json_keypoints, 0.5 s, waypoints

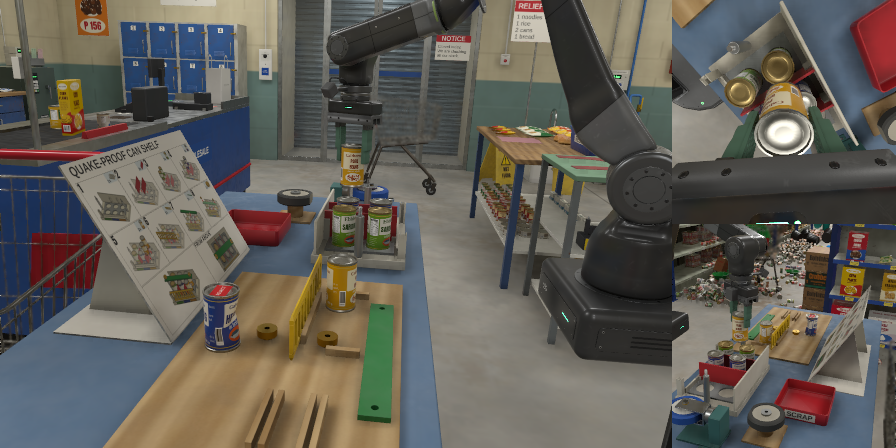R 565 -246 219, 0 0 -100, 88 -48 -1, 52. Base. Camera 487 913 419, 9 -95 -29, -99 -11 4
{"arm": {"points": [565.7, -246.3, 339.1, 533.4, -228.5, 219.3, 597.0, -263.2, 218.9]}, "base": [0.0, 0.0, 0.000]}

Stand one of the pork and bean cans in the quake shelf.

{"arm": {"points": [573.9, -361.1, 302.1, 545.7, -347.6, 182.1, 600.5, -377.4, 182.1]}, "base": [0.3, 0.7, 0.000]}
